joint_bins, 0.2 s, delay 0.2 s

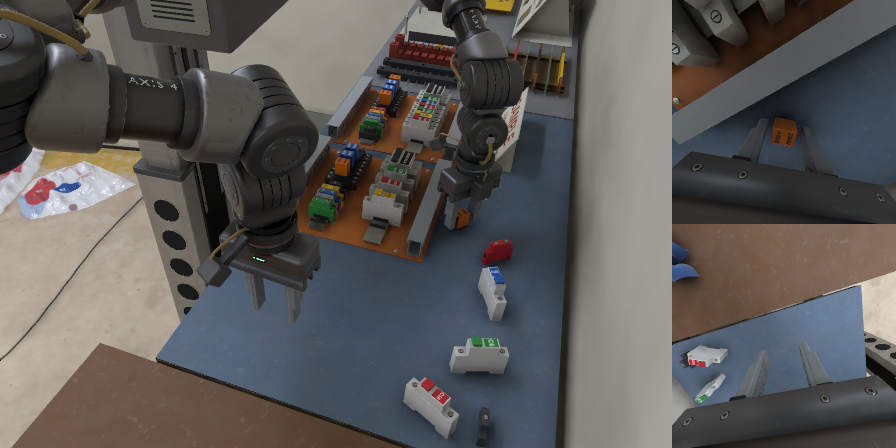R joints 94 80 -120 130 -69 -16 -126, 301 -460 173, 0 0 -100, -99 13 0, 42. L joints 71 -14 -117 49 -61 1 -68, 514 -36 29, -1 0 -100, 71 70 -1, 44. Torso joints 919. Base. Camera 504 -872 712, -21 72 -66, 96 29 1

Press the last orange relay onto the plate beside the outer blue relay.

128 128 128 128 128 128 128 97 128 128 128 128 128 128 128 35 128 128 128 128
